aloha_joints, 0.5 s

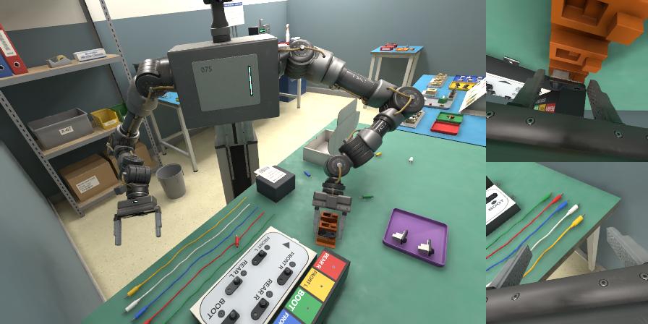R joints -22 41 -9 132 -1 -47 -140, 439 -338 97, 84 7 -53, 9 -100 0, 110. L joints 47 58 -89 120 -12 -43 79, 475 244 36, 59 -31 -75, 46 89 0, 62. Torso joints 790. Base. Camera 946 -2 645, -84 2 -54, 9 99 -11
[0.812, 1.013, -1.559, 2.091, -0.203, -0.753, 1.386, 0.57, -0.378, 0.720, -0.163, 2.300, -0.018, -0.818, -2.443, 1.00, 0.790, 0.000, 0.000, 0.000]

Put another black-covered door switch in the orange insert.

[0.942, 1.063, -1.542, 2.119, -0.446, -0.669, 1.459, 0.59, -0.377, 0.720, -0.164, 2.300, -0.019, -0.819, -2.442, 1.00, 0.790, 0.000, 0.000, 0.000]
